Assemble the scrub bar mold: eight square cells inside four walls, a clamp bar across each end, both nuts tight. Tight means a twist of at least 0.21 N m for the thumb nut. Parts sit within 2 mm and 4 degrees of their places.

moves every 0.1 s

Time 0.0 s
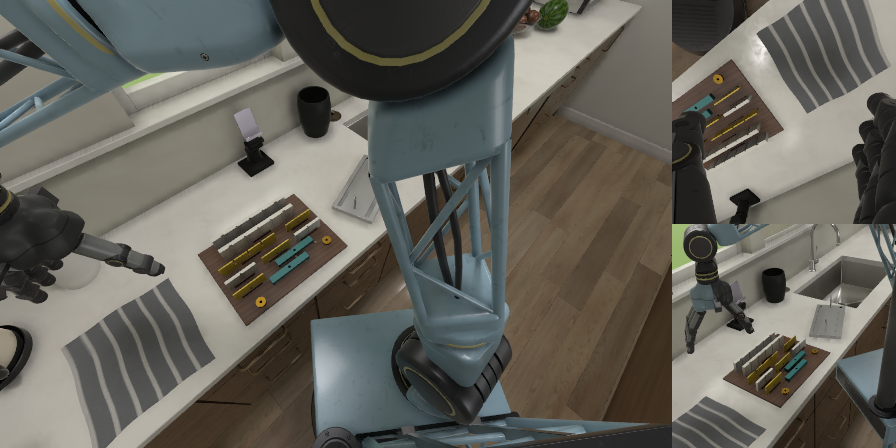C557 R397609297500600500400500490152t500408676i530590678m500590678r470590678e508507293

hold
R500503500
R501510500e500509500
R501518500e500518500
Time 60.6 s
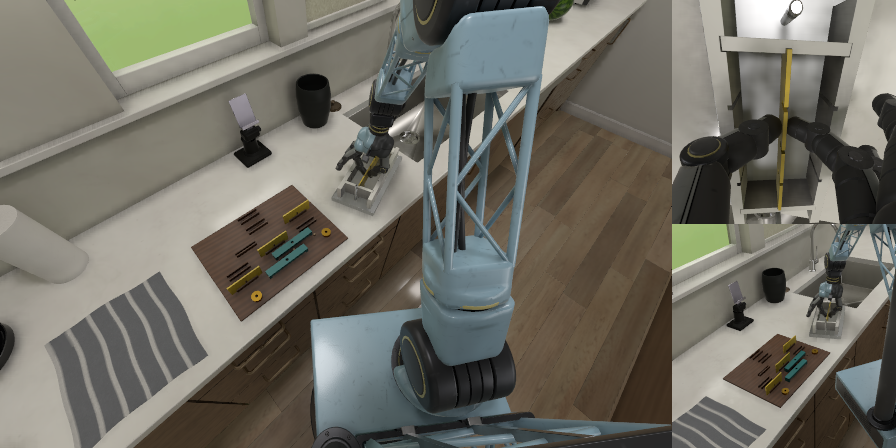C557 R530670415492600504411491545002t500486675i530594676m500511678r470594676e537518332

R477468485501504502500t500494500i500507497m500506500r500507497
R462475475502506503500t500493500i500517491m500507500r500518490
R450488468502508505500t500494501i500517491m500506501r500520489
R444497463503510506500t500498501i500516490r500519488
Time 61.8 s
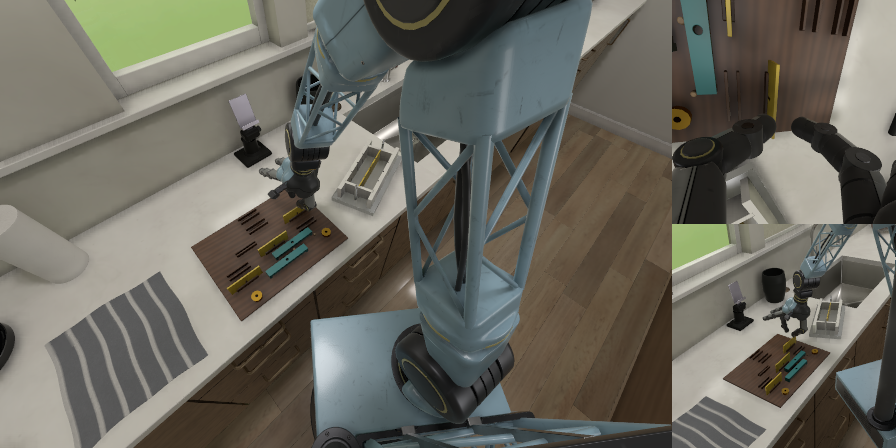C557 R471662379479595523436469570015t500480676i530624658m500518678r470624657e520505301

R485515489501502501500
hold
R499503500500500501500
hold
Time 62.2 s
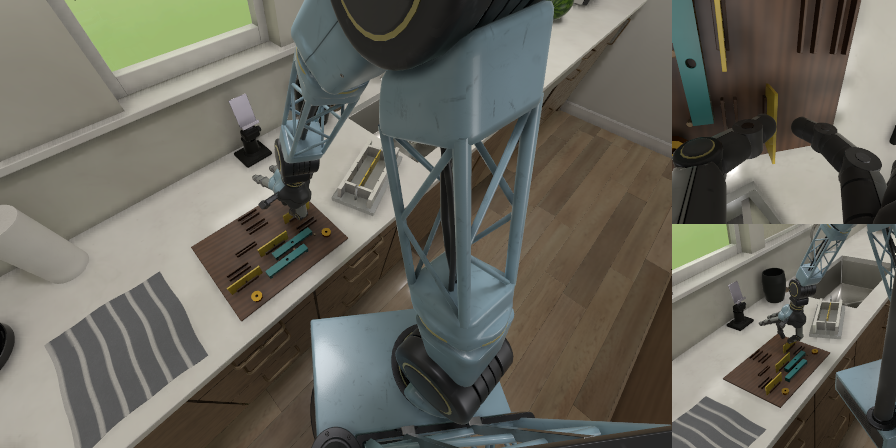C557 R466666376479595525438468571015t500480676i530625657m500518678r470624657e517507302

hold
R499503499501500501500
R499507498
R500512498
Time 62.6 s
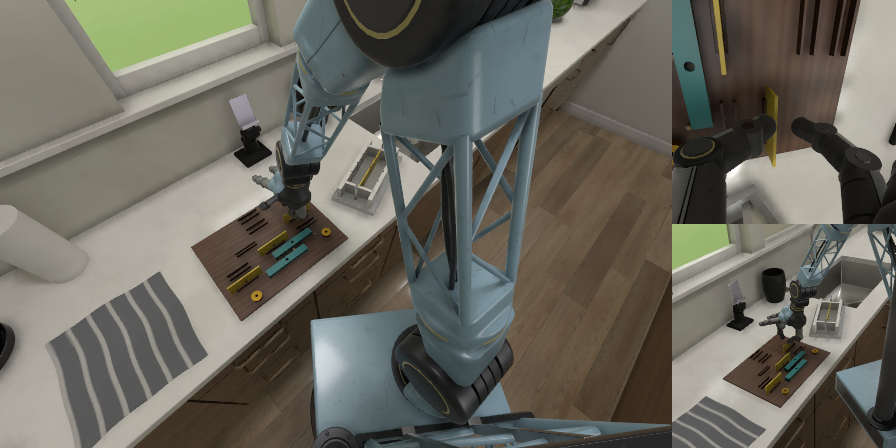C557 R466668376478594526438466571015t500480676i530625657m500518678r470625657e517507303

R500516499
R500517500
R500514500
R500508500
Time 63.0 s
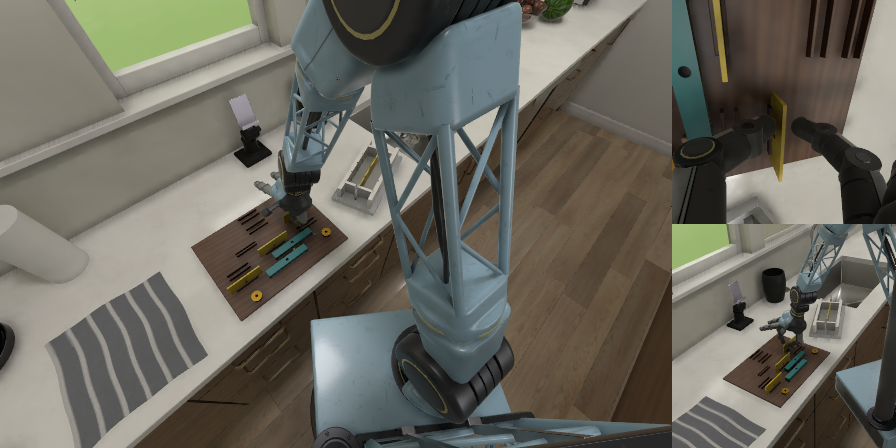C557 R466674375478594525438466571015t500480676i530625657m500518678r470625657e515510308

hold
hold
Rt500501500m500498500
R500500500t500505500m500495500
hold
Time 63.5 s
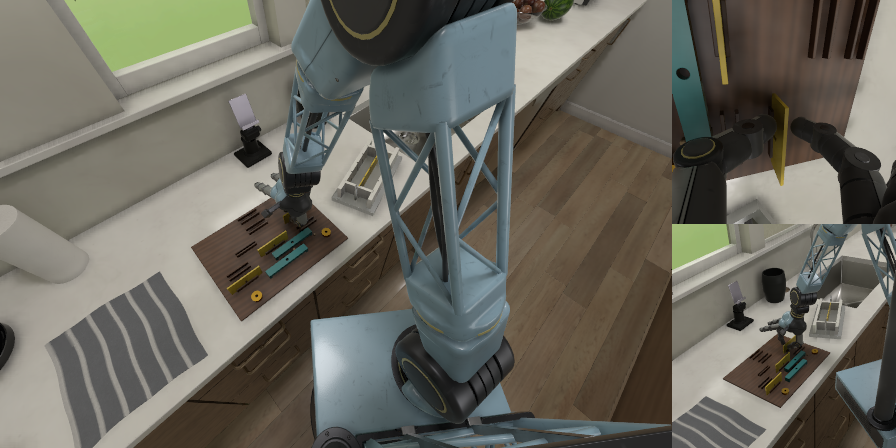C557 R466675375478594525438466571012t500481676i530625657m500516678r470625657e515510309

Rm500495500
Rt500505500m500495500
Rt500505500m500495500
Rm500495500
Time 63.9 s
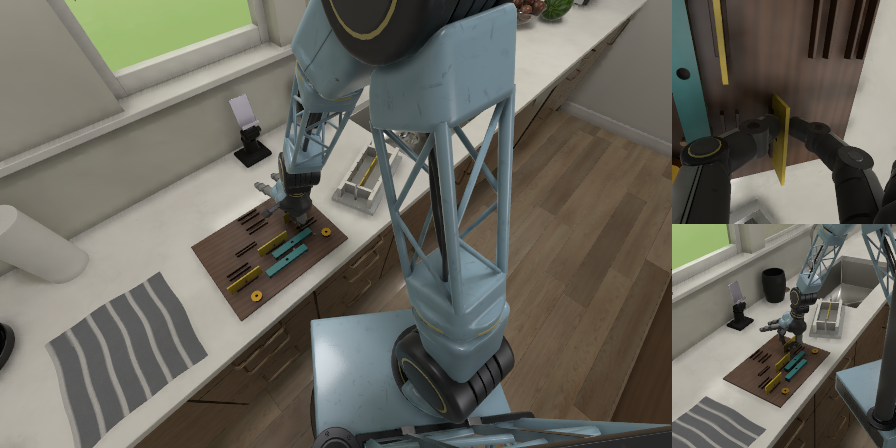C557 R466675375478594525438466571002t500486676i530625657m500511679r470625657e515510309

Rt500509496i500498502m500485493r500497502
Rt500518490i500494505m500470482r500493506
Rt500527484i500493506m500459472r500493506
Ri500492506m500461474r500492506
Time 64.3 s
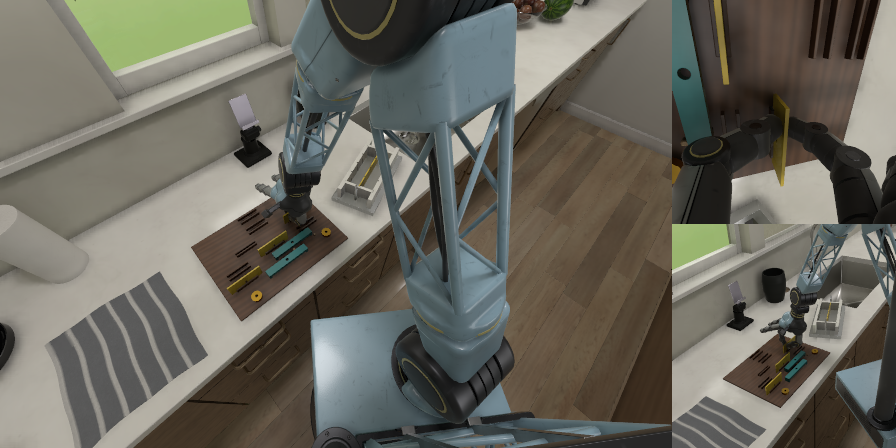C557 R466675375478594525438466571000t500488675i530620661m500508677r470619661e515510309

Rt500527485i500492506m500461474r500492506
Rt500526486i500492506r500492506
Ri500492505r500492505
Ri500492505r500492505
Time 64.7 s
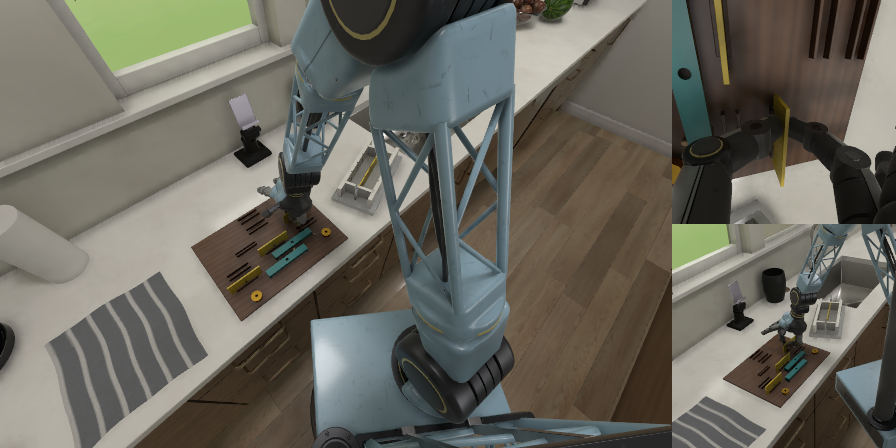C557 R466675375478594525438467571000t500488675i530611668m500508677r470610668e515510309

Ri500492505r500492505
R500496501i500492505r500492505
R500489501i500492505r500492504
R506476505500503500500
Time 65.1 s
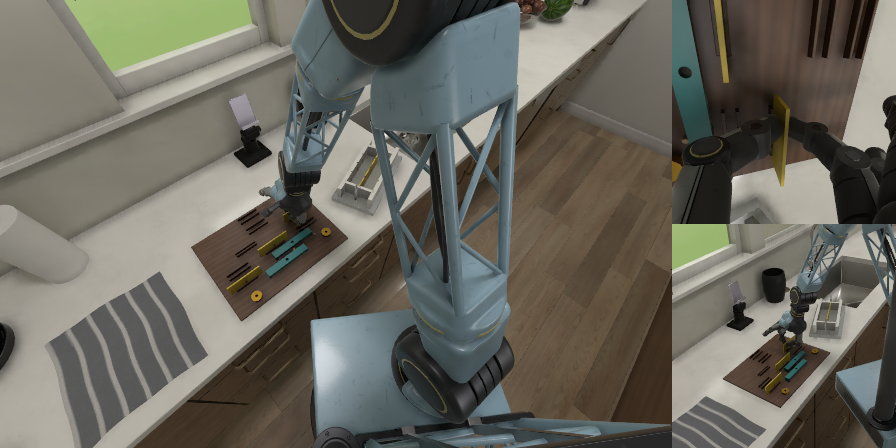C557 R466673375478594525438467571000t500488675i530602674m500508677r470601674e515509308

R514459511500508500500
R527453521499516499500i500499500m500461475r500496501
R541457532498523499500
R551472542498528498500
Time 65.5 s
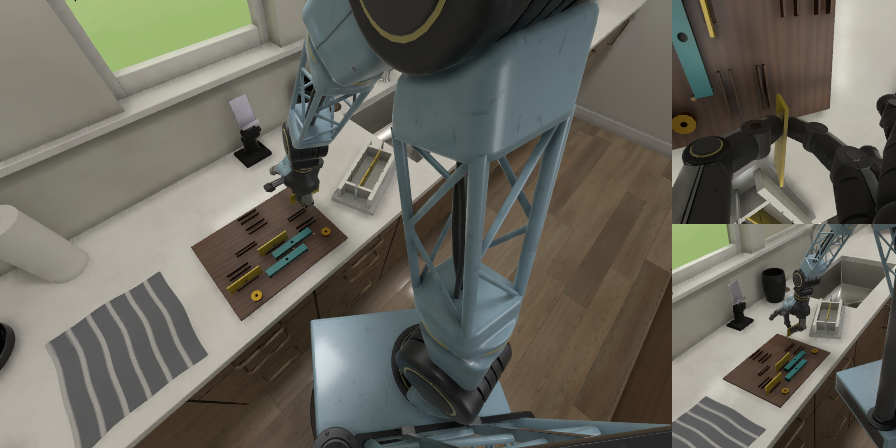C557 R476656384483595528454468582000t500488675i530598675m500508677r470595676e519504295

R556487547498531498500i500498501
R556497547497532498500
R557500547497533499500
R558501548497533499500
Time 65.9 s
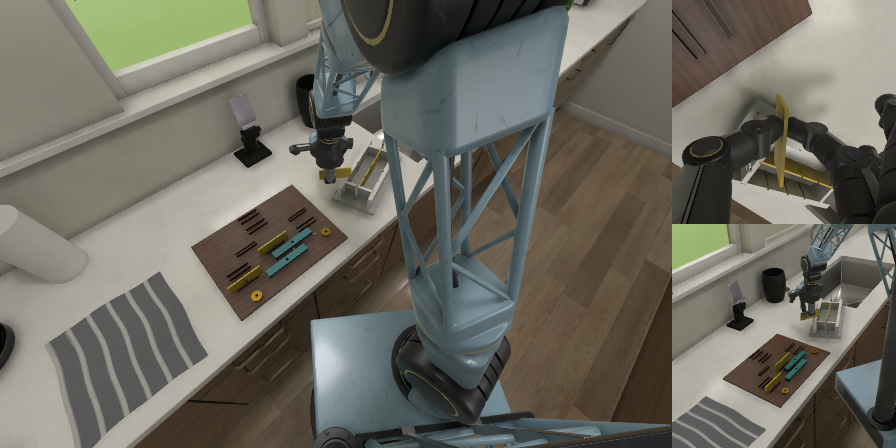C557 R499653401497596528493472596000t500488675i530597676m500508677r470594676e516506300

R557501547498532499500
R553504545498530499500
R548509540498527499500
R537514530499521499500
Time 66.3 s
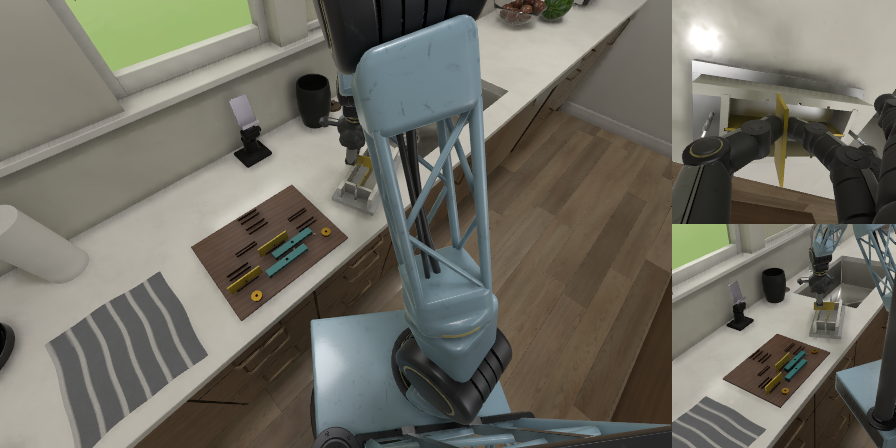C557 R521654419508597523533476591000t500488675i530596676m500508677r470594676e509514314

R522517518500512500500
R510513508500505500500
R504506502
hold
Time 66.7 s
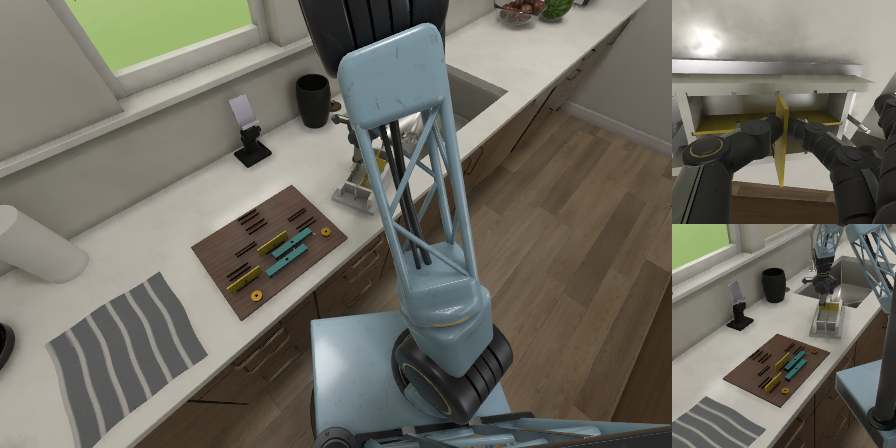C557 R527659424511597521543477587000t500488675i530596676m500508677r470594676e507518321

hold
R500500500
hold
R500501501499501501500
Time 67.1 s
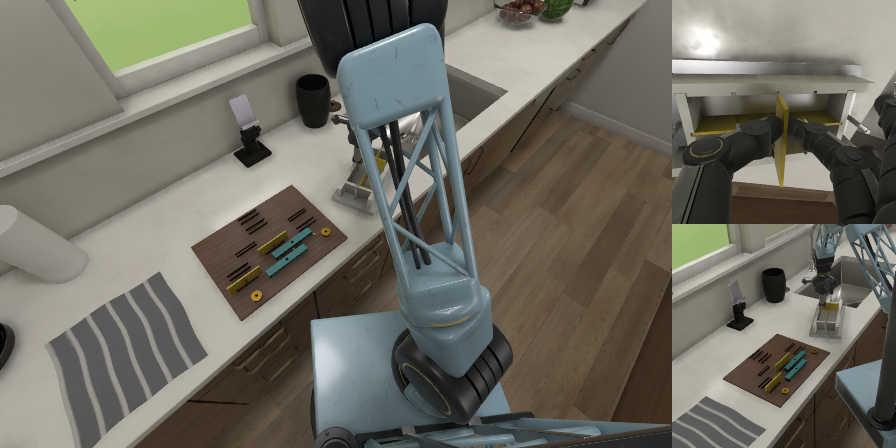C557 R527659424511597521543476587000t500488675i530596676m500508677r470594676e507518321

R500502501498501501500
R500504501498500501500
R499505501
R500505500
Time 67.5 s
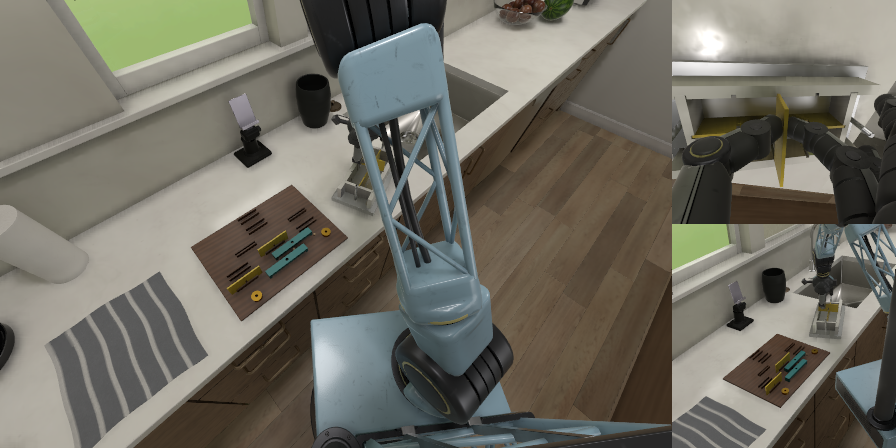C557 R527661424510598519544479587000t500488675i530596676m500508677r470594676e508519323

R501506500
R500507500
R500506500
R500506500
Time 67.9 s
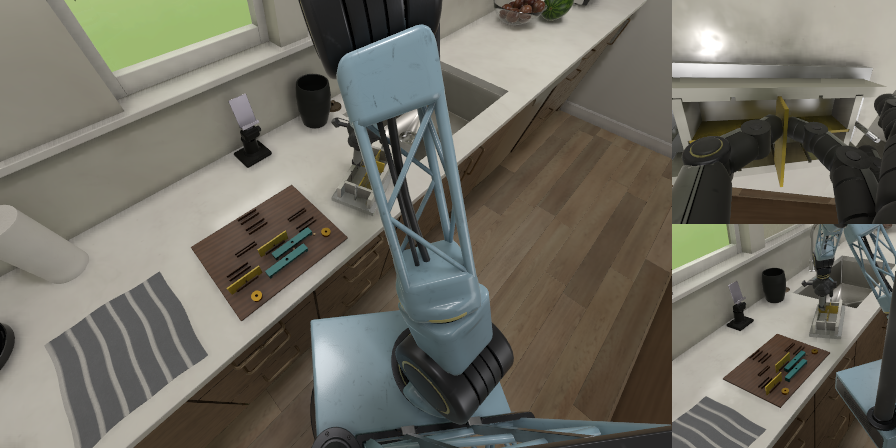C557 R527663424510598519544479587000t500488675i530596676m500508677r470594676e507520324

R500506500
R500506500
R500506500
R500506499
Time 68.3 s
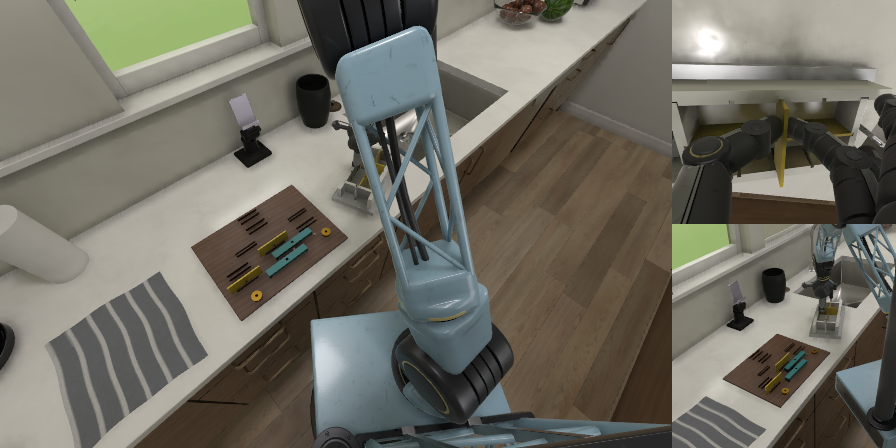C557 R527666424510598519544479587000t500488675i530596676m500508677r470594676e507521326

R500506499
R500506500
R500506500
R500506500
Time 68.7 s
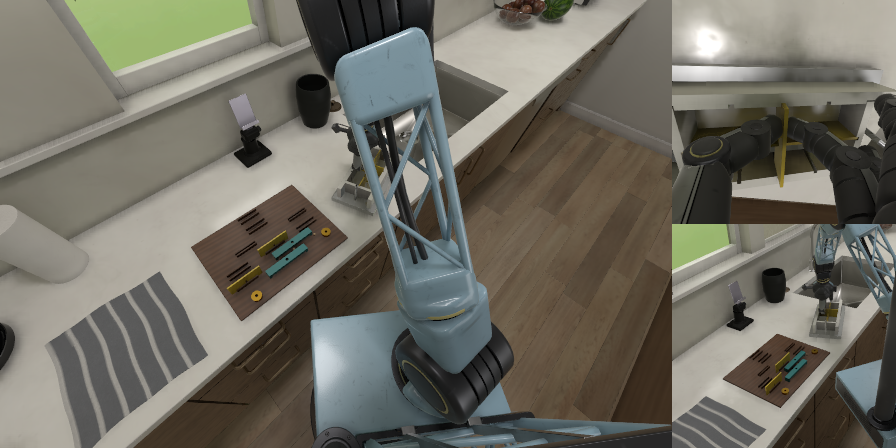C557 R527668424510598519544479587000t500488675i530596676m500508677r470594676e507522327

R500506500
R500506500
R500506500
R500506500
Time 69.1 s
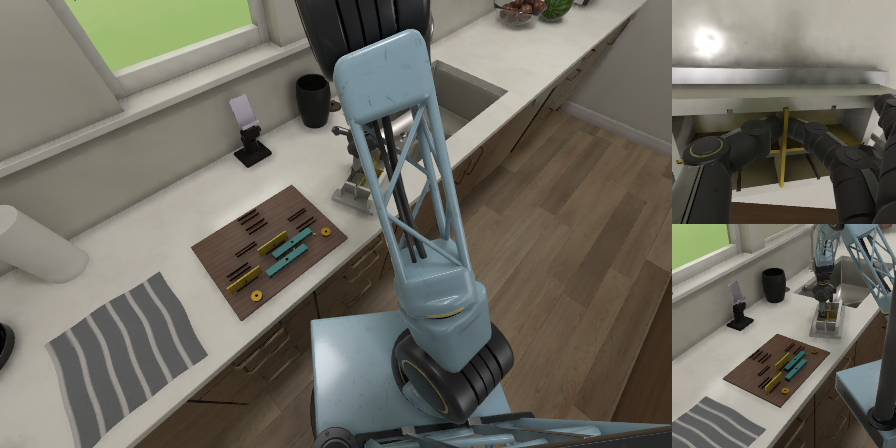C557 R527671424510598519544479587000t500488675i530596676m500508677r470594676e506523328

R500506500
R500505500
R500500500
hold
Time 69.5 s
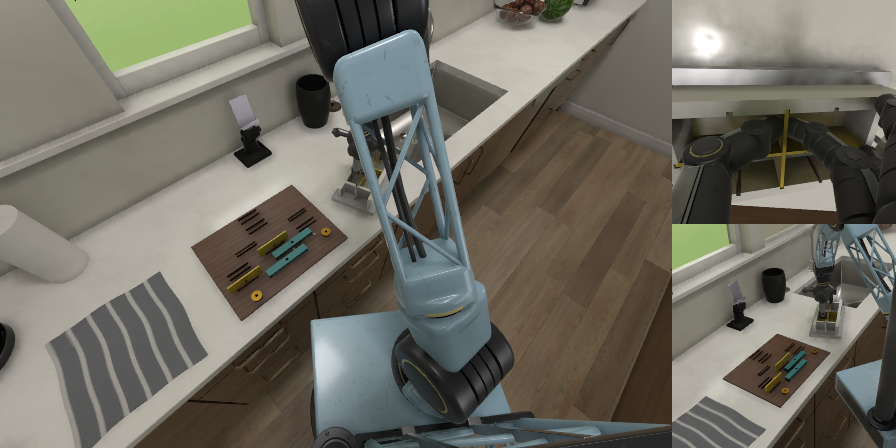C557 R527672424510598519544478587000t500488675i530596676m500508677r470594676e506524329

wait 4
Rt500523488m500466480
Rt500510496m500485493
R500500500t500499500m500499500
R500499500m500501500
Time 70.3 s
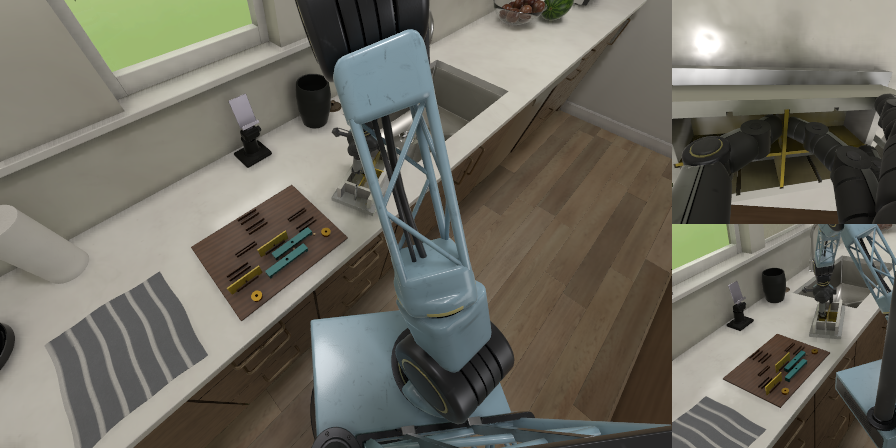C557 R527672424510598519544478587000t500487675i530596676m500509677r470594676e506524329

R499493499500501500500t500499500
R497485497500503500500m500500499
R490476489500509500500t500498499i500504498m500502499r500504498e494489478
R482471481500514500500t500494500i500509495m500506499r500510495
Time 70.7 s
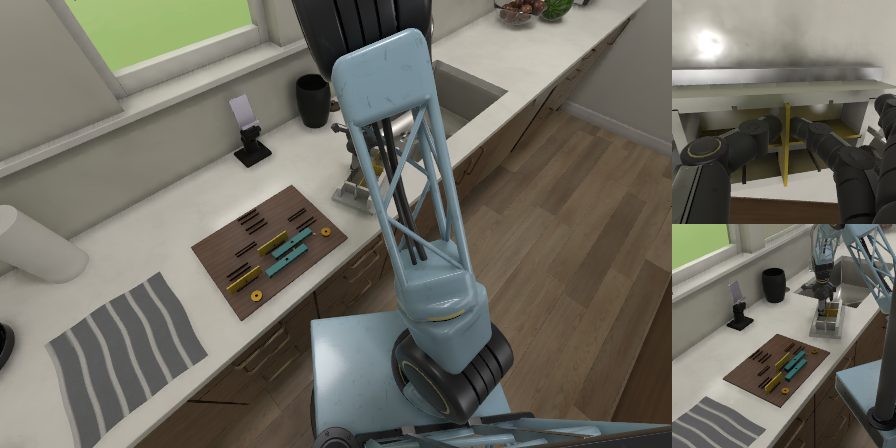C557 R526666422511598519548478585006t500486675i530597676m500515679r470595676e505521325

R475476474500519500500t500495500i500516490m500504498r500516492
R471487470500522499500t500496501i500519487r500521488
R470497469499523499500i500516489m500490497
R468502467499523499500i500512492m500478495r500513491
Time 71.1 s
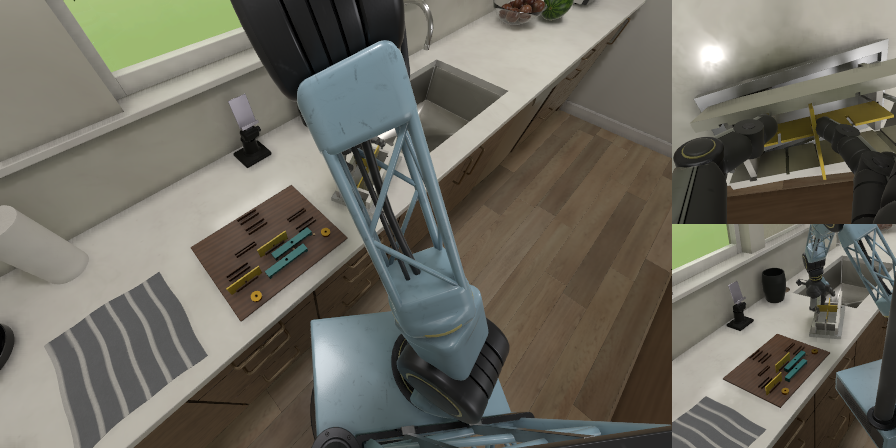C557 R516659413516597517570477567043t500481675i530616664m500548681r470615665e495519312

R466505461498525500500t500499500i500508494m500463493r500509493
R463508456498528500500t500499500i500505496m500447491
R460510453497530501500m500432488
R458508454497532501500m500434483
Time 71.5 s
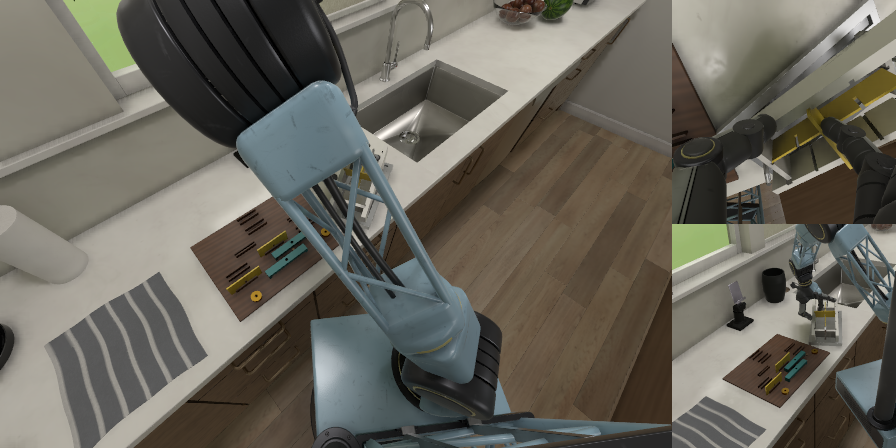C557 R503658400523597511589475538039t500480676i530624658m500543681r470624658e482522300

R458506453497535501500m500442480r500501499
R453506449498538501500m500447479e465516467
R448507443498542501500m500454479e465518463
R447505440498544500500t500507498m500486494
